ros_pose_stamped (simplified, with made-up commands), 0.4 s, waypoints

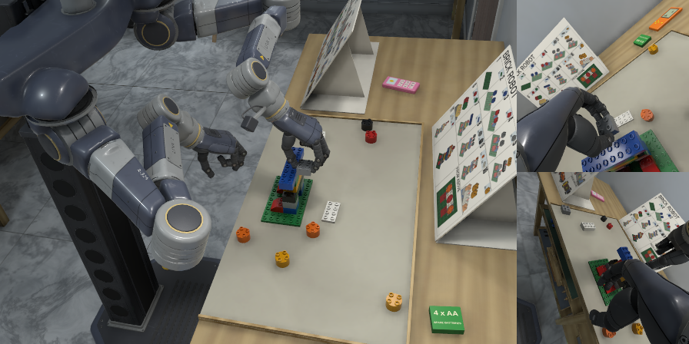R 275 -4 136, 0 0 -100, 77 64 0, 43, tips 15 18 124, 24 75 125, 6 76 125, -10 41 66, -22 39 59. L 469 8 161, 1 0 -100, -100 2 -1, 25, tips 15 -26 124, 23 -67 125, 5 -67 125, -10 -41 57, -22 -40 52. Base. Camera 667 -897 976, -24 71 -67, 97 24 -9
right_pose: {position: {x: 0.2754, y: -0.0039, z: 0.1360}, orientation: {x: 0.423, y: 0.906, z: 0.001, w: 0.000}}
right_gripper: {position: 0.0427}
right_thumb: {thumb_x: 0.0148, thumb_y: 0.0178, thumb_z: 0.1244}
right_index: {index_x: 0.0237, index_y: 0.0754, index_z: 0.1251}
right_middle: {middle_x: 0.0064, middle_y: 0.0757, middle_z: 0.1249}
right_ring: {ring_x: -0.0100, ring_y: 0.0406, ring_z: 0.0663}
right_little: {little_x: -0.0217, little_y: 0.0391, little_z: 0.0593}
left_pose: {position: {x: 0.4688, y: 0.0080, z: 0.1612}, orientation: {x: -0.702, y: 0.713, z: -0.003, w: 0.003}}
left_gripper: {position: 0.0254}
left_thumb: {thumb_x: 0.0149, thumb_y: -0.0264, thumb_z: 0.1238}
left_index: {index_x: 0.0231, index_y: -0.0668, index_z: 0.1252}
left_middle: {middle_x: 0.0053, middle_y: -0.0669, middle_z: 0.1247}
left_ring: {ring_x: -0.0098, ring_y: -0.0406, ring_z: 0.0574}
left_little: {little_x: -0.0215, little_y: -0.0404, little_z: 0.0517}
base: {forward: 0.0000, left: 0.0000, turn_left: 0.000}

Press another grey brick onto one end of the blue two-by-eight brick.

right_pose: {position: {x: 0.2763, y: -0.0040, z: 0.1364}, orientation: {x: 0.423, y: 0.906, z: 0.001, w: 0.001}}
right_gripper: {position: 0.0435}
right_thumb: {thumb_x: 0.0146, thumb_y: 0.0170, thumb_z: 0.1245}
right_index: {index_x: 0.0228, index_y: 0.0760, index_z: 0.1250}
right_middle: {middle_x: 0.0064, middle_y: 0.0756, middle_z: 0.1249}
right_ring: {ring_x: -0.0101, ring_y: 0.0404, ring_z: 0.0658}
right_little: {little_x: -0.0211, little_y: 0.0389, little_z: 0.0584}
left_pose: {position: {x: 0.4305, y: -0.0119, z: 0.1612}, orientation: {x: -0.700, y: 0.714, z: 0.001, w: 0.000}}
left_gripper: {position: 0.0109}
left_thumb: {thumb_x: 0.0184, thumb_y: -0.0595, thumb_z: 0.1108}
left_index: {index_x: 0.0217, index_y: -0.0494, index_z: 0.1201}
left_middle: {middle_x: 0.0059, middle_y: -0.0512, middle_z: 0.1187}
left_ring: {ring_x: -0.0097, ring_y: -0.0423, ring_z: 0.0558}
left_little: {little_x: -0.0212, little_y: -0.0404, little_z: 0.0517}
base: {forward: 0.0003, left: -0.0002, turn_left: 0.000}
